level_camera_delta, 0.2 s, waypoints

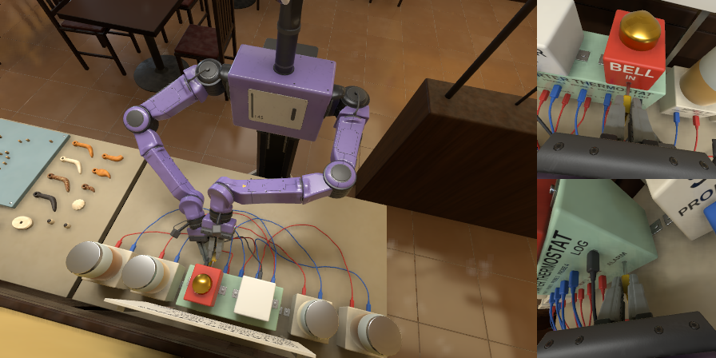R -169 936 175, 28 54 -79, -75 64 17, 12. L -128 810 164, -15 71 -69, -98 0 22, 12. Base. Camera 993, 5 88 47, 100 -5 0

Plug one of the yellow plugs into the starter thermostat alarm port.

R499500499500500500488 L500500500500500500488 B500500500
